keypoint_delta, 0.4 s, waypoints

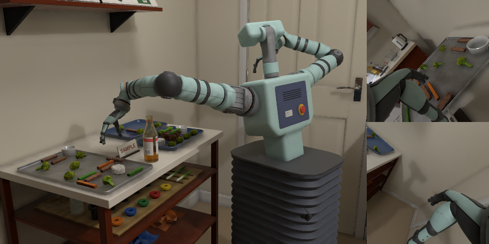R 422 231 1976, 0 100 0, -68 0 74, 81, tips 13 -10 103, 18 89 104, 3 90 105. L -294 411 1378, -3 100 2, 55 0 83, 81, tips 13 11 103, 20 -89 104, 5 -89 106. Base. Camera 508, -1 25 97, 100 2 0

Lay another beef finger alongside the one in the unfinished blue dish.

R500500500500500500500500500 L508515401495499503520499489t500500501i500500500m500500500 B500500500
